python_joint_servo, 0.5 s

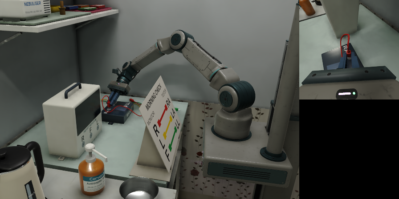R joints 47 60 24 72 32 64 62, 655 -191 78, 30 71 -64, 92 -39 0, 13. Torso joints 452. Base. Camera 217 1084 645, 16 -91 -38, -98 -19 2
arm.servo_j([0.820, 1.045, 0.424, 1.265, 0.562, 1.116, 1.087])
arm.gripper.move(0.013)
torso.move(0.452)
base.move(0.000, 0.000, 0.000)

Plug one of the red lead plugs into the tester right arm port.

arm.servo_j([0.816, 1.070, 0.421, 1.258, 0.561, 1.104, 1.074])
arm.gripper.move(0.000)
